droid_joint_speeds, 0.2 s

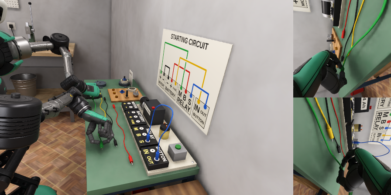R joints 98 27 -107 111 36 -107 63, 499 -135 28, 7 -71 -70, 100 10 0, 1, tips 18 34 107, 20 55 108, 7 45 64, -10 42 57, -22 42 52. L joints 107 49 -118 127 -142 108 -108, 442 274 30, -9 71 -70, -99 -14 -1, 0, tips 17 -37 106, 18 -59 107, 7 -45 64, -10 -43 57, -22 -41 52. Torso joints 216. Base. Camera 507 -683 482, 23 88 -41, 97 -21 9

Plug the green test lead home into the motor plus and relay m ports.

[0.07, 0.30, 0.40, 0.09, 0.39, 0.28, 0.22, 1.00, 0.000, 0.000, 0.000, 0.003, -0.003, -0.005, 0.000, 0.000, 0.000, 0.000, 0.005, -0.003, 0.000, 0.000, 0.000, 0.12, 0.35, 0.42, 0.05, 0.41, -0.32, 0.14, 1.00, 0.000, 0.000, 0.000, 0.000, 0.000, 0.000, 0.000, -0.002, -0.005, 0.000, 0.000, 0.000, 0.001, -0.003, -0.005, -0.001, 0.000, 0.000, 0.00]
